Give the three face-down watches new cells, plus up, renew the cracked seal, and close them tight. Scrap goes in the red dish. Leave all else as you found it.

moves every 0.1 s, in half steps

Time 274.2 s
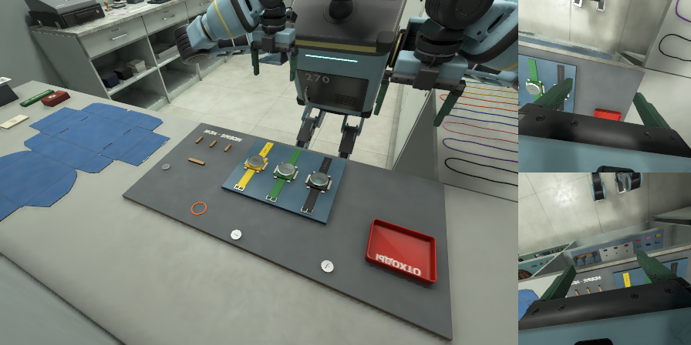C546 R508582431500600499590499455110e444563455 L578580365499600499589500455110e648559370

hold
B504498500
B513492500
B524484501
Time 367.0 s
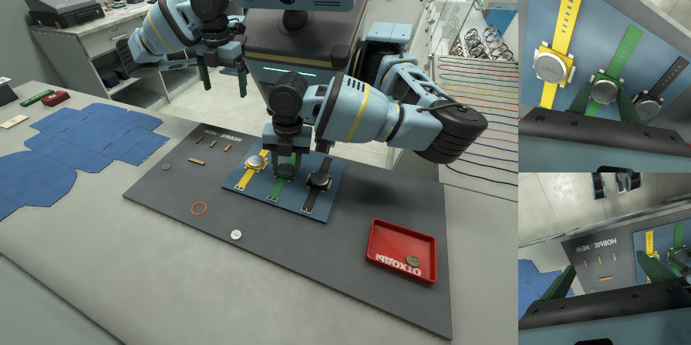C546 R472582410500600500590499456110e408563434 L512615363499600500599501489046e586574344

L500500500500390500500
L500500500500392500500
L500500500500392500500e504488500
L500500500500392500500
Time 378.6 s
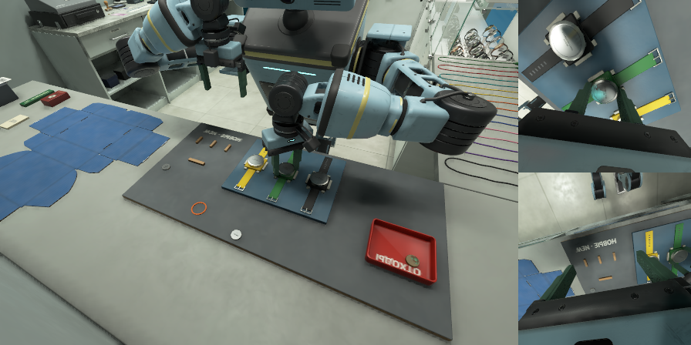C546 R472582410500600499590499456110e408563434 L512615363499600500409499459046e587569344

L500502500500396500500e504490500
L500498500500420500500
L500494500500462500500
L499492498500490500500
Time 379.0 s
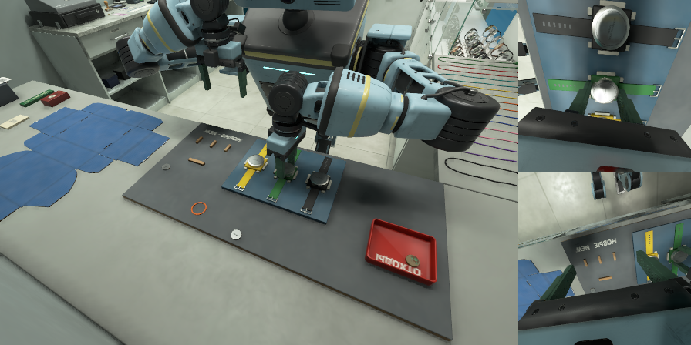C546 R472582410500600499590499456110e408563434 L512614363499600500445499417046e588567344

L500494500
L500496500
hold
hold
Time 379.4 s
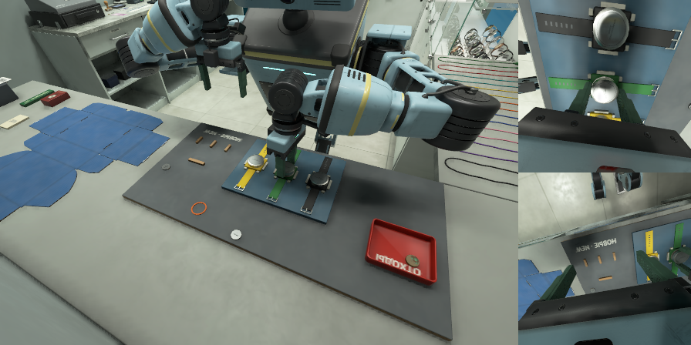C546 R472582410500600500590499456110e408563434 L512613363499600500445499416046e587567344

hold
L500494500
L501486502500502500500
L509480507500508500500
L522478515500516500500
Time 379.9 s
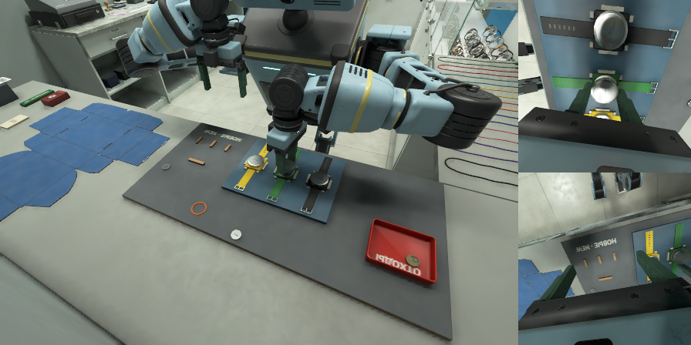C546 R472582410500600500590499456110e408563434 L513611364499600500443499418046e588565344

L542482526500518500500
L555492537500518500500
L561508539500520500500
L557520536502520499500
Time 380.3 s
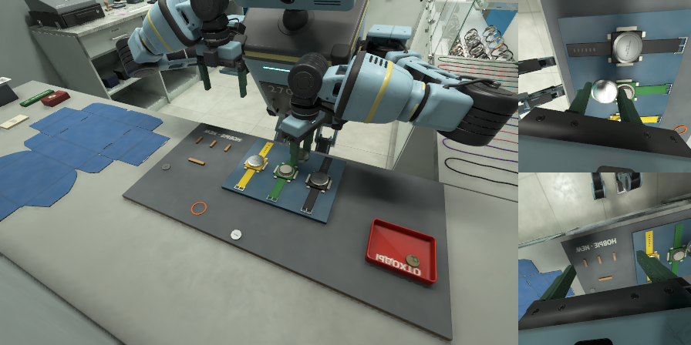C546 R472582410500600499590499456110e408563434 L524609371499600499432499427046e597565345

L542528526502518499500
L522534515502518499500
L509530507
L503520501500504500500
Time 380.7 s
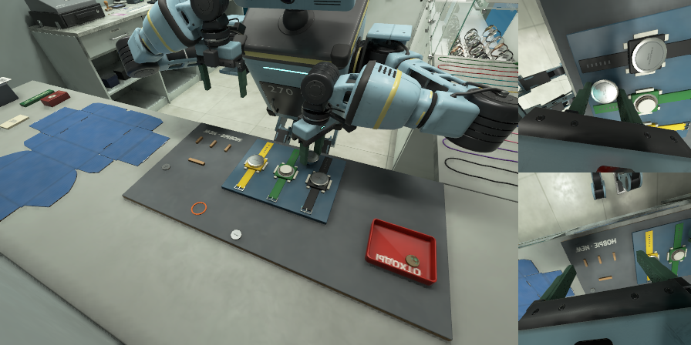C546 R472582410500600499590499456110e408563434 L530615374499600500424499435046e602570346

L500512500
L500506500500500500514
L500504500500500500509
hold
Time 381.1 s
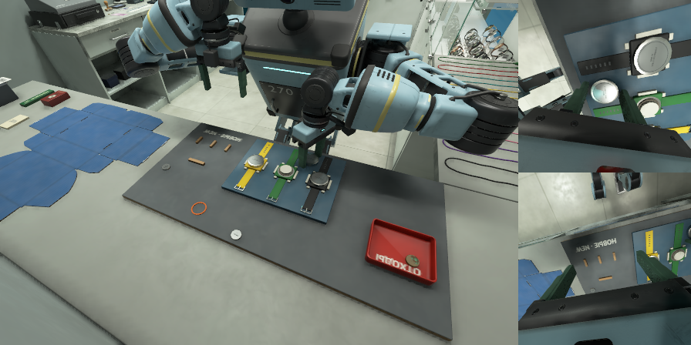C546 R472582410500600499590499456110e408563434 L530618374499600500423499436058e603571346

hold
L500500500
hold
hold
L500492500
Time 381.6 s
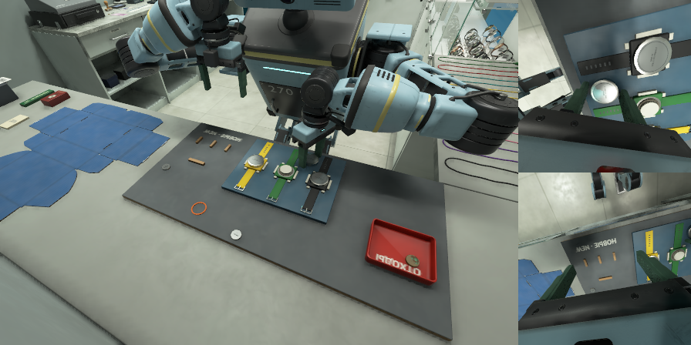C546 R472582410500600500590499456110e408563434 L530618374499600500423499436055e603571346

L497484499
L491472495
L483466490500500500480e482476499
L464472476e466480497
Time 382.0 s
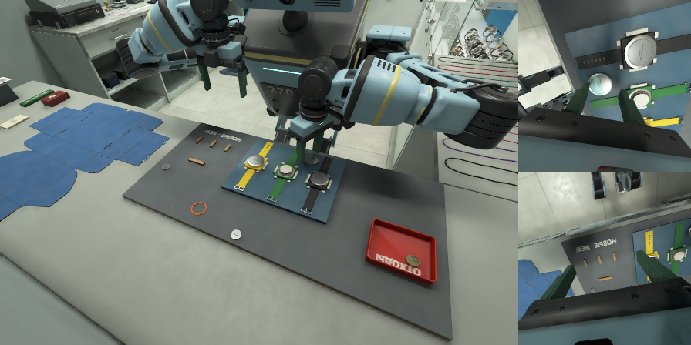C546 R472582410500600500590499456110e408563433 L527612373499600500423499436045e601567345

L445480463e455484496
L439488459e450494495
L443500464e455502496
L458506474
